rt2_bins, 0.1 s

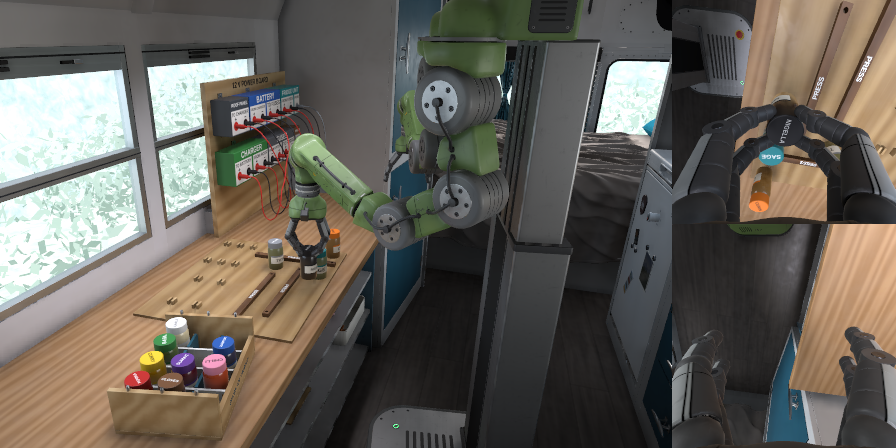R 151 -595 169, 0 0 -100, 100 2 0, 126, tips 18 -74 147, 18 74 147, -18 74 147, -18 -74 147. L 395 -42 123, 0 0 -100, 100 7 0, 18, tips 19 18 145, 18 -16 146, -18 -17 145, -18 19 146. Base. Camera 169 1059 634, 13 -92 -37, -99 -14 0

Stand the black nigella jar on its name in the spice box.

0 128 128 128 128 128 128 0 128 128 128 128 128 128 128 128 128 128 128 128 133 143 138 128 128 128 250 128 126 128 128 130 127 128 130 127 128 126 127 128 128 128
